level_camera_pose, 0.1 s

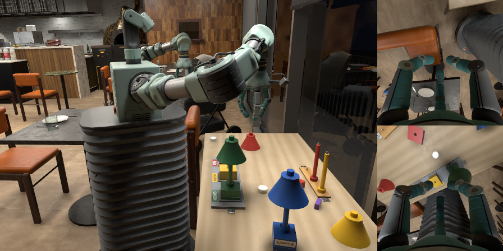R 212 260 863, 0 100 0, -91 0 -43, 33, tips 0 -25 147, 21 13 147, -21 12 147. L -30 270 1577, 0 100 0, 29 0 -96, 29, tips 0 23 146, 20 -11 146, -19 -11 146. Base. Camera 559, -1 32 95, 100 3 0
R553565466500600500409500457033t500500500i500500500m500500500 L493568644500600500529500404029t500500500i500500500m500500500 B500500500

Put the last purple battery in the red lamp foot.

Rt500499500 B500500537
